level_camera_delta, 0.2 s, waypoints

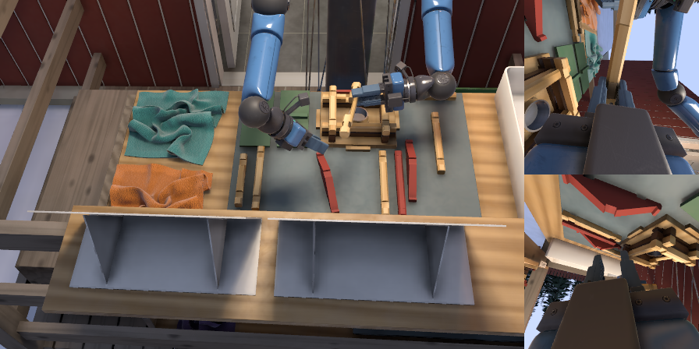R 62 1193 909, 69 72 8, -45 34 83, 30. L 172 1173 1048, -99 10 -3, -11 -97 20, 19. Base. Camera 1366, -6 82 57, 100 7 0

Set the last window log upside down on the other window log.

R489511505484484519500 L508509516482516485481 B500500500
